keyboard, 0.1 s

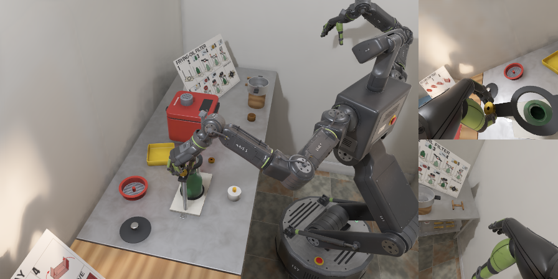R 611 704 1609, 0 100 0, -54 0 84, 96, tips 15 -12 123, 21 106 124, 4 106 125, -13 107 122, -28 104 102. L -94 833 819, -1 100 0, 99 1 15, 20, tips 15 -27 124, 23 -60 125, 6 -63 126, -10 -43 56, -22 -42 50. Base. Camera 1049, 0 65 76, 100 0 0

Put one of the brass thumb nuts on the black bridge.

L> d1 x15 thumb -1 6 3 index 0 -3 1 middle 1 -2 1
